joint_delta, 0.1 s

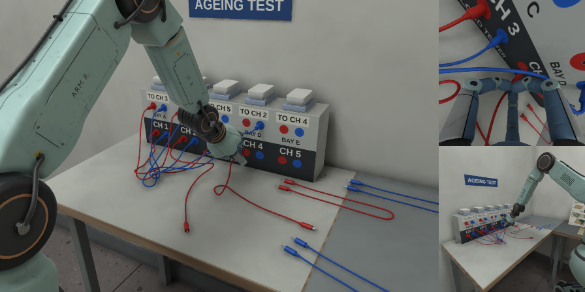R joints -8 33 108 16 -16 48, 617 77 63, 69 4 -72, 40 -85 34, 1, tips 0 -8 133, 5 4 131, -8 7 133. Torso joints 218. Base. Camera -153 -468 546, 71 56 -43, 61 -79 -3

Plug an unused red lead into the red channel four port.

R501493515491493508499t500509493i492494493m512491490 B500500500
